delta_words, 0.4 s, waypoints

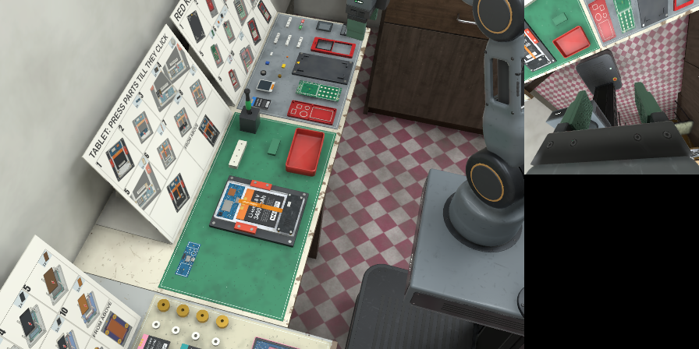R 210 800 1021, 1 100 0, 45 0 89, 67. Base. Camera 1121, -1 80 60, 100 1 0

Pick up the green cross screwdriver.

R left 108 down 61 near 5 cw 8 close 12 B500500500
